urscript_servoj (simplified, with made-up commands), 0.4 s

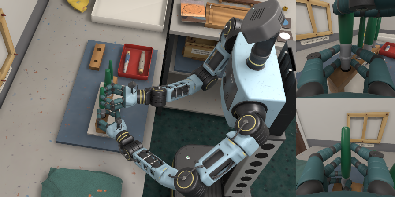R joints 15 -6 -40 98 -58 -43 145, 598 27 242, 100 9 -1, 9 -100 0, 14, tips 19 -14 130, 19 16 131, -19 18 131, -19 -17 130. L joints 55 39 -89 81 57 25 96, 601 32 138, 63 -78 1, -78 -63 -2, 17, tips 18 17 130, 19 -17 130, -19 -17 130, -19 17 130. Torso joints 679. Base. Camera 468 910 1469, -3 -59 -81, -100 -4 7
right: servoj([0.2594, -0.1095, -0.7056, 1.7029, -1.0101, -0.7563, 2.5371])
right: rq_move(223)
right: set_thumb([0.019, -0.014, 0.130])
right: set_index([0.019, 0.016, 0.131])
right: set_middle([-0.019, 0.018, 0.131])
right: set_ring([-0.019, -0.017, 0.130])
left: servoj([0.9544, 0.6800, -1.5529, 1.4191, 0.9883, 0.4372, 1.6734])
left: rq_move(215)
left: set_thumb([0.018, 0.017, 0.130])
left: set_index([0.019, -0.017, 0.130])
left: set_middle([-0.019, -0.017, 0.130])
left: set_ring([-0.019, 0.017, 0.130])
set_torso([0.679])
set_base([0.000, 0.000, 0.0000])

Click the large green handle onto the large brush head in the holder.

right: servoj([0.2589, -0.1149, -0.7036, 1.6936, -0.9948, -0.7619, 2.5281])
right: rq_move(255)
right: set_thumb([0.019, 0.002, 0.123])
right: set_index([0.019, -0.010, 0.118])
right: set_middle([-0.019, -0.010, 0.117])
right: set_ring([-0.019, 0.009, 0.118])
left: servoj([0.9231, 0.7854, -1.5559, 1.5143, 0.9814, 0.4594, 1.6590])
left: rq_move(202)
left: set_thumb([0.018, 0.020, 0.130])
left: set_index([0.019, -0.021, 0.131])
left: set_middle([-0.019, -0.020, 0.131])
left: set_ring([-0.019, 0.021, 0.131])
set_base([0.000, 0.000, 0.0001])
